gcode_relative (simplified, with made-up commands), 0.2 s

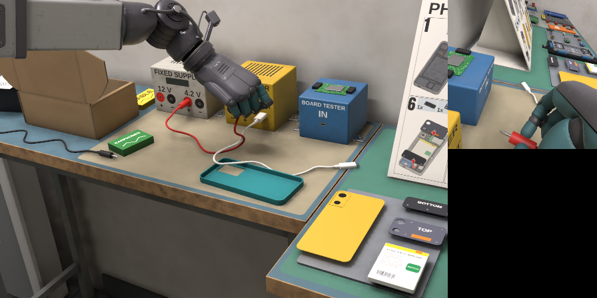R 663 -372 71, 40 -11 -91, -26 -97 0, 0, tips 17 37 104, 19 58 103, 7 32 71, -8 29 65, -17 31 57. Base. Camera -192 -838 505, 75 48 -46, 50 -86 -8

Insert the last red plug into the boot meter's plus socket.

G91 G1 X-2.0 Y22.0 Z-8.7 A0.1 B0.7 C7.8 S0.0
